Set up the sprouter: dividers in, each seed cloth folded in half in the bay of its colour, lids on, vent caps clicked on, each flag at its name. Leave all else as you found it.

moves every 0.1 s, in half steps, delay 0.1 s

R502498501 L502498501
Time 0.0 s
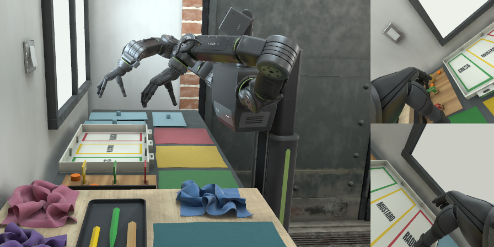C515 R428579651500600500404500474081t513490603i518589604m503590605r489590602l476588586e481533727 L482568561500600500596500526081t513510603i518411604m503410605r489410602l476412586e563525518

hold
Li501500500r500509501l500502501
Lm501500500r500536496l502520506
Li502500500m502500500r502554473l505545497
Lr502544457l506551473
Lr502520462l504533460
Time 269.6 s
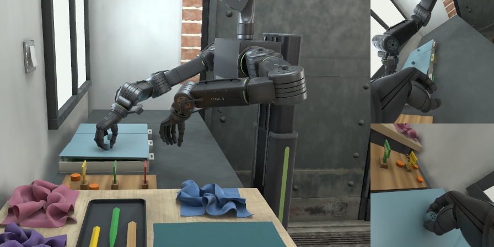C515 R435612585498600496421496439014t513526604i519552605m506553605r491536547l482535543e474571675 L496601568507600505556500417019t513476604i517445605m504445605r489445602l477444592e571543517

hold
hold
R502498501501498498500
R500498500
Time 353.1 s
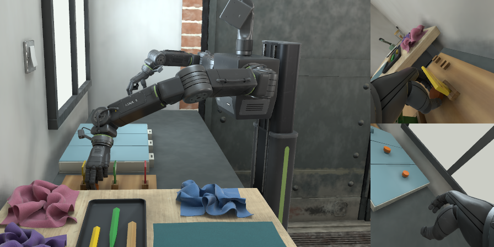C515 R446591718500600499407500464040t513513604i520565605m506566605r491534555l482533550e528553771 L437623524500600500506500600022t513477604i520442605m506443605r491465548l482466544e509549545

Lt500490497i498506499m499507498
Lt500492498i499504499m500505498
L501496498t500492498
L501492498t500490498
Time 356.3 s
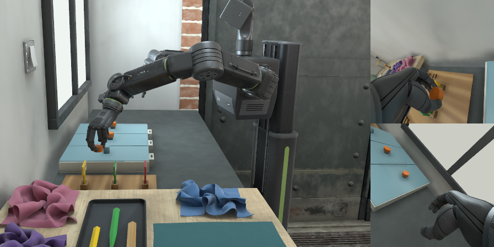C515 R446591718500600499407500464040t513513604i520565605m506566605r491534555l482533550e528553771 L436600546500600499554501584023t513478604i520443605m505444605r491464547l481465543e517531540

L500502559502540501500
L500500559502540501500e503512492
L502500560503540500500e501518491
L500500559501540498500
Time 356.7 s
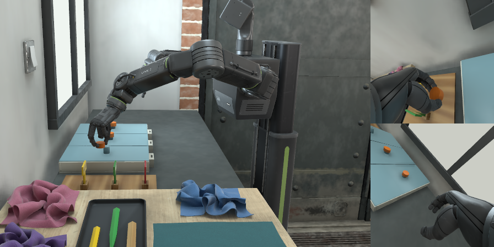C515 R446591718500600499407500464040t513513604i520565605m506566605r491534555l482533550e528553771 L436600556500600499572501570023t513478604i520442605m505444605r491464547l481465543e518530540

L500500559500540500500
L500500559500542500500
L502500560502542501500
L502502560502540501500
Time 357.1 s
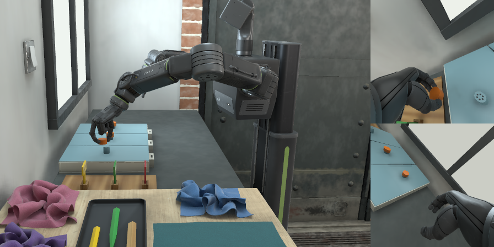C515 R446591718500600499407500464040t513513604i520565605m506566605r491534555l482533550e528553771 L436600566500600499586500551023t513478604i520442605m505444605r491464547l481465543e518532540

L500502559502540501500
L500500559500540500500e490498510
L500502556500540500500
L501506550501536498500
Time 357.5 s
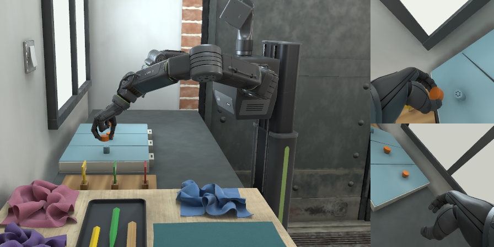C515 R446591718500600499407500464040t513513604i520565605m506566605r491534555l482533550e528553771 L435600576500600499596500529023t513478604i520442605m505444605r491464547l481465543e517533540

L502516538503532500500
L501528523502528501500
L502534511502522501500
L502532504500516500500
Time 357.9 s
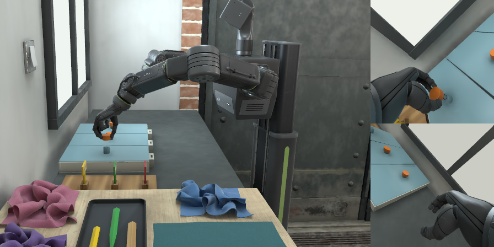C515 R446591718500600499407500464040t513513604i520565605m506566605r491534555l482533550e528553771 L435603584500600499600500510023t513478604i520442605m505444605r491464547l481465543e515534541

L502524501
hold
L503504500502502501500
hold
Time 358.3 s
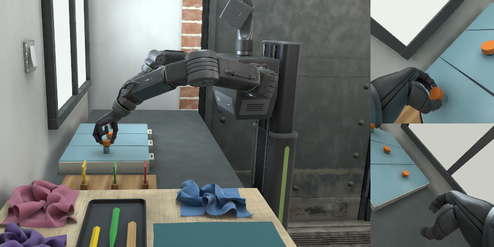C515 R446591718500600499407500464040t513513604i520565605m506566605r491534555l482533550e528553771 L435608584501600499600500502023t513478604i520442605m505444605r491464547l481465543e514537541

hold
hold
L502500497
hold
L502502497
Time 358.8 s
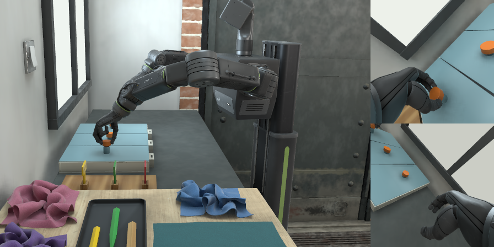C515 R446591718500600499407500464040t513513604i520565605m506566605r491534555l482533550e528553771 L435608584500600500600500502023t513478604i520442605m505444605r491464547l481465543e515537541

L502504497
L502508497
L501510498
L501510498
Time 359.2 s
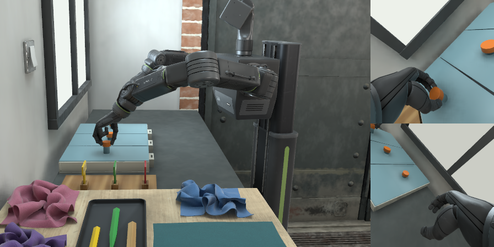C515 R446591718500600499407500464040t513513604i520565605m506566605r491534555l482533550e528553771 L435608584500600500600500502023t513478604i520442605m505444605r491464547l481465543e515538540

L503510500
L503510500
L503510500
L503508500e497496505
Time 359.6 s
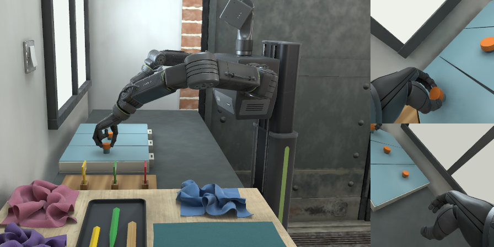C515 R446591718500600499407500464040t513513604i520565605m506566605r491534555l482533550e528553771 L435610584500600500600500502023t513478604i520442605m505444605r491464547l481465543e514539541

L502506497e498496503
Le498498503
hold
L503500500
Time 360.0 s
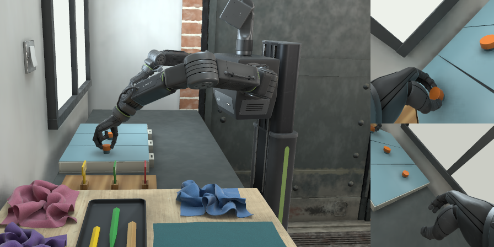C515 R446591718500600499407500464040t513513604i520565605m506566605r491534555l482533550e528553771 L435612584500600500600500502023t513478604i520442605m505444605r491464547l481465543e514538541

hold
hold
Lt500494499i500503500m500503499
L503498500t501500500i500500501m500501500
L503494500t500501500i500499500m500499500
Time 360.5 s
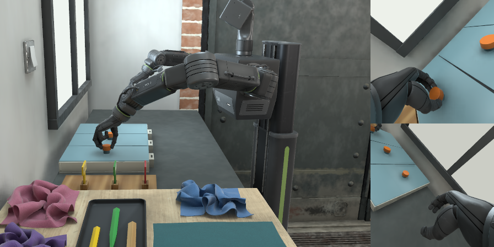C515 R446591718500600499407500464040t513513604i520565605m506566605r491534555l482533550e528553771 L435612584500600500600500502023t513479604i520442605m505444605r491464547l481465543e514539541

L501492498t500502500i500498500m500498500
L501488498t500502500i500498499m500498500
L503484500t500503500i500497500m500497500
L502484501t500504500i500496500m500495500r500502502l501502502
